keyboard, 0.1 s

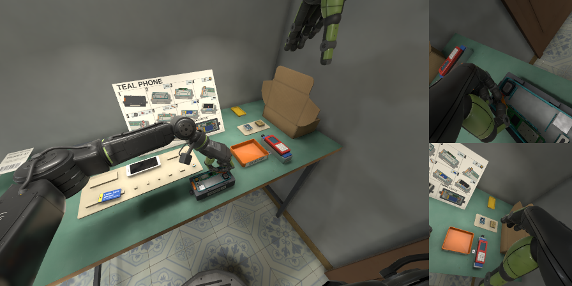R 185 67 352, 0 100 0, -17 0 99, 96, tips 15 -12 123, 21 106 124, 4 106 125, -13 107 122, -28 104 102. L 21 451 341, 5 100 0, -100 5 1, 0, tips 17 -36 106, 18 -58 108, 6 -44 75, -10 -40 66, -21 -39 60. Base. Head -10 42. Camera 486, 0 67 74, 100 0 0

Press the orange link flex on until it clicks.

L> f2
